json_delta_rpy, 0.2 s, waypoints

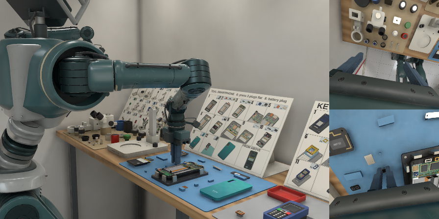R 471 -99 19, 0 0 -100, -1 -100 0, 11. L 365 430 295, 0 0 -100, 0 -100 0, 110. Base. Camera -278 -1026 415, 59 79 -17, 80 -60 1

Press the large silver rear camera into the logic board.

{"right": {"position": {"x": -0.2, "y": -7.6, "z": 11.0}, "grip": 0.08}, "left": {"position": {"x": 0.0, "y": 0.0, "z": -0.1}}, "base": {"forward": 0.0, "left": 0.1, "turn_left": 0.0}}
